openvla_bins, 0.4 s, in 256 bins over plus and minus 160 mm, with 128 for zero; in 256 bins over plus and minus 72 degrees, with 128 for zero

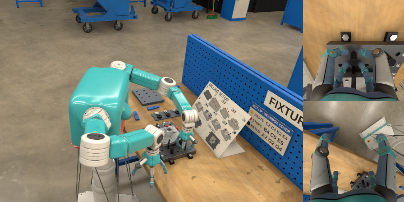R -8 319 1218, -7 85 53, -12 -53 84, 126, tips 0 -73 123, 72 0 123, 0 72 123, -72 0 123. L 186 262 1553, -7 85 53, -34 48 -81, 37, tips 0 26 122, 25 0 122, 0 -25 122, -25 0 122. Base. Camera 1079, 6 -85 -53

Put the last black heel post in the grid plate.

128 128 128 128 128 128 255 128 128 128 128 128 128 128 128 128 128 128 128 129 92 112 128 128 128 83 128 128 128 128 128 128 128 127 129 128 128 128 128 128 128
